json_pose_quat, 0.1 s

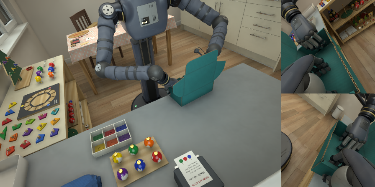R 462 -58 788, -6 -7 -100, -5 100 -6, 3, tips 17 38 123, 22 56 124, 5 57 123, -13 59 120, -27 58 109. L 473 93 778, 1 0 -100, -15 99 -1, 50, tips 14 -15 125, 21 -81 126, 4 -79 125, -13 -80 121, -28 -82 109. Base. Camera 1078 -374 1410, -74 17 -65, 36 92 -17
{"right": {"position": [0.462, -0.058, 0.788], "rotation": [0.030, 0.022, -0.999, 0.032], "gripper": 0.003, "thumb": [0.017, 0.038, 0.123], "index": [0.022, 0.056, 0.124], "middle": [0.005, 0.057, 0.123], "ring": [-0.013, 0.059, 0.120], "little": [-0.027, 0.058, 0.109]}, "left": {"position": [0.473, 0.093, 0.778], "rotation": [0.005, -0.073, 0.997, -0.002], "gripper": 0.050, "thumb": [0.014, -0.015, 0.125], "index": [0.021, -0.081, 0.126], "middle": [0.004, -0.079, 0.125], "ring": [-0.013, -0.080, 0.121], "little": [-0.028, -0.082, 0.109]}, "base": [0.000, 0.000, 0.000]}

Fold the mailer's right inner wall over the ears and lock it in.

{"right": {"position": [0.459, -0.070, 0.783], "rotation": [0.036, 0.002, -0.999, 0.037], "gripper": 0.000, "thumb": [0.021, 0.076, 0.100], "index": [0.020, 0.037, 0.115], "middle": [0.005, 0.050, 0.120], "ring": [-0.012, 0.057, 0.120], "little": [-0.027, 0.057, 0.109]}, "left": {"position": [0.475, 0.081, 0.773], "rotation": [0.001, -0.053, 0.999, -0.008], "gripper": 0.038, "thumb": [0.016, -0.018, 0.125], "index": [0.021, -0.080, 0.125]}, "base": [0.000, 0.000, 0.001]}
